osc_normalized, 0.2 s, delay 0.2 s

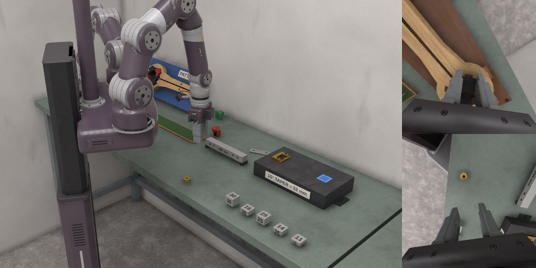R 300 -42 193, 0 -1 -100, 61 79 0, 38. L -78 619 80, 1 -1 -100, -97 26 -1, 27. Base. Camera -35 -1544 961, 20 88 -44, 98 -22 0

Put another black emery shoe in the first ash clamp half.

[0.000, 0.000, 0.000, 0.000, 0.000, 0.000, 0.19, -0.003, 0.000, -0.005, 0.000, 0.000, 0.000, 0.99, 0.000, 0.000, 0.000]
